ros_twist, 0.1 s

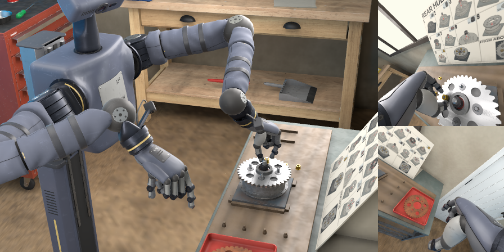R 460 -323 1102, 0 0 -100, 100 0 0, 56, tips 15 -1 125, 15 95 126, 6 44 74, -10 40 65, -22 39 59. L 542 120 974, 0 0 -100, -64 -77 0, 9, tips 15 -30 124, 15 -64 125, 6 -43 74, -10 -41 65, -22 -39 59. Base. Camera 939 -1208 1826, -38 79 -48, 91 42 -4

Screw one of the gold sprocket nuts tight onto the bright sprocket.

right_twist: {linear: {x: 0.000, y: 0.000, z: 0.000}, angular: {x: 0.00, y: 0.00, z: 0.00}}
right_gripper: {position: 0.056}
right_thumb: {thumb_x: 0.000, thumb_y: 0.000, thumb_z: 0.000}
right_index: {index_x: 0.000, index_y: 0.000, index_z: 0.000}
right_middle: {middle_x: 0.000, middle_y: 0.000, middle_z: 0.000}
right_ring: {ring_x: 0.000, ring_y: 0.000, ring_z: 0.000}
right_little: {little_x: 0.000, little_y: 0.000, little_z: 0.000}
left_twist: {linear: {x: 0.002, y: -0.009, z: 0.000}, angular: {x: -0.04, y: -0.03, z: 0.00}}
left_gripper: {position: 0.009}
left_thumb: {thumb_x: 0.000, thumb_y: 0.000, thumb_z: 0.000}
left_index: {index_x: 0.000, index_y: 0.000, index_z: 0.000}
left_middle: {middle_x: 0.000, middle_y: 0.000, middle_z: 0.000}
left_ring: {ring_x: 0.000, ring_y: 0.000, ring_z: 0.000}
left_little: {little_x: 0.000, little_y: 0.000, little_z: 0.000}
cmd_vel: {linear: {x: 0.000, y: 0.000}, angular: {z: 0.00}}
